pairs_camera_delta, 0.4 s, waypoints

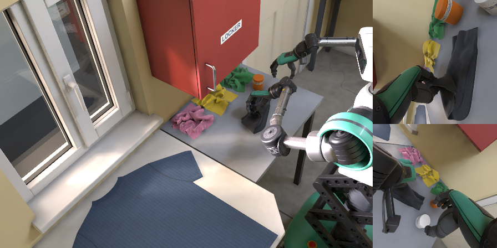R 457 -230 1859, 10 67 74, -94 -18 29, 62, tips 15 8 124, 21 85 125, 4 85 126, -12 86 122, -28 88 109. L 315 -60 1852, -37 85 39, 63 53 -57, 0, tips 15 -48 121, 24 -60 126, 3 -57 126, -12 -51 122, -28 -53 110. Base. Camera 2169, -9 -67 -73

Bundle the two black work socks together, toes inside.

R: position x=+0 y=+0 z=+0 grip=+1 thumb thumb_x=+0 thumb_y=+0 thumb_z=+1 index index_x=+0 index_y=+0 index_z=+0 middle middle_x=+0 middle_y=+0 middle_z=+0 little little_x=+0 little_y=+0 little_z=+0 | L: position x=+8 y=+12 z=+21 rotation rx=-0.3 ry=-0.8 rz=-0.3 thumb thumb_x=+6 thumb_y=-30 thumb_z=-20 index index_x=-5 index_y=+26 index_z=-12 middle middle_x=+2 middle_y=+12 middle_z=-6 ring ring_x=+0 ring_y=+0 ring_z=+0 little little_x=+0 little_y=+0 little_z=+0
